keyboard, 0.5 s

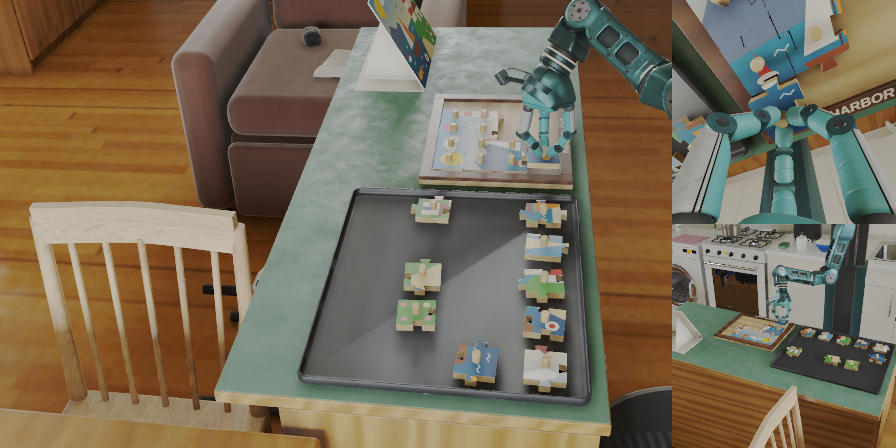R 320 820 1379, 0 100 0, 92 0 39, 7, tips 0 -13 151, 10 6 152, -10 6 151. Base. Camera 879, -4 57 82, 100 7 0

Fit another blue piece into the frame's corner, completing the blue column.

> d1 f4 q1 x7
